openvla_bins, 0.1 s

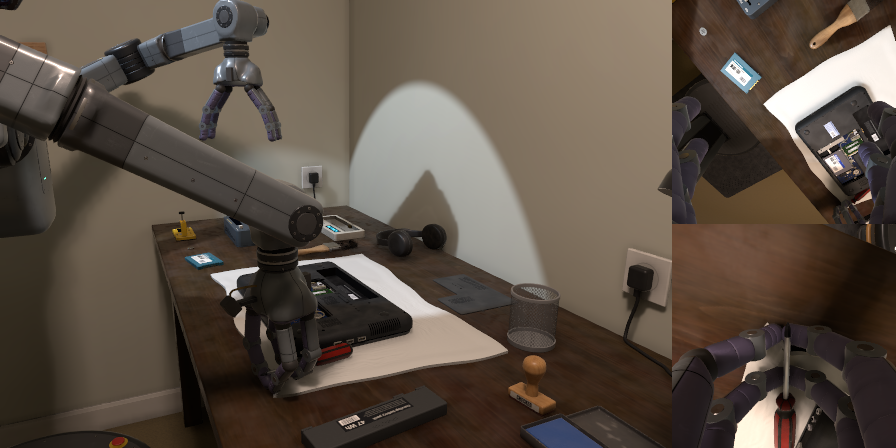R -82 234 798, 1 97 25, -68 -18 71, 0, tips 22 -9 174, 22 7 174, -22 6 173, -22 -4 172. L -233 -221 1267, 1 97 26, 98 5 -20, 151, tips 22 88 176, 22 -88 176, -22 -88 176, -22 88 176. Camera 1194, -1 -97 -25

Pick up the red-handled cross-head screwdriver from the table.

128 128 128 128 128 128 35 128 127 128 128 128 128 128 128 128 128 128 128 128 128 128 128 128 128 255 128 128 128 128 128 128 128 128 128 128 128 128
